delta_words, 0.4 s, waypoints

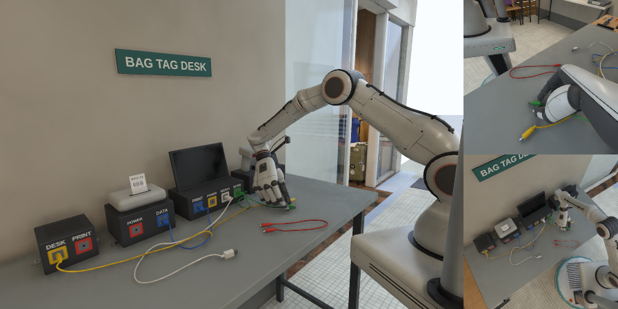R 196 395 915, 47 88 -6, -37 14 -92, 7, tips 21 46 177, 22 87 178, 9 62 105, -14 57 93, -31 57 82. Base. Camera 1268, -1 20 98, 100 5 0

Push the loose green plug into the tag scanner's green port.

R left 1 down 1 near 2 tipnear 1 ccw 6 open 1t500500500i498503501m500500501r500500501l501498502
